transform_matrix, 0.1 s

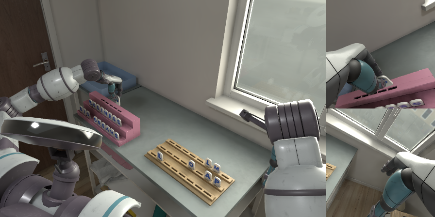R 379 -579 1247, 1 0 -100, 87 -50 1, 119, tips 21 -14 152, 30 130 154, 6 130 155. L 820 262 1042, 10 -2 -100, -98 15 -10, 0, tips 21 -49 153, 25 -69 155, 9 -56 79. Camera -183 -473 1738, 77 34 -53, 41 -91 1
right matrix: 0.498 0.867 0.009 0.379 0.867 -0.498 0.000 -0.579 0.004 0.008 -1.000 1.247; gripper: 0.119; thumb: 0.021 -0.014 0.152; index: 0.030 0.130 0.154; middle: 0.006 0.130 0.155
left matrix: -0.150 -0.984 0.096 0.820 -0.989 0.149 -0.023 0.262 0.008 -0.099 -0.995 1.042; gripper: 0.000; thumb: 0.021 -0.049 0.153; index: 0.025 -0.069 0.155; middle: 0.009 -0.056 0.079

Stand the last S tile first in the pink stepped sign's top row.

right matrix: 0.498 0.867 0.008 0.379 0.867 -0.498 -0.001 -0.579 0.003 0.007 -1.000 1.247
left matrix: -0.148 -0.984 0.101 0.849 -0.989 0.147 -0.021 0.326 0.006 -0.103 -0.995 1.045; gripper: 0.001; thumb: 0.023 -0.065 0.147; index: 0.028 -0.051 0.148; middle: 0.009 -0.055 0.079
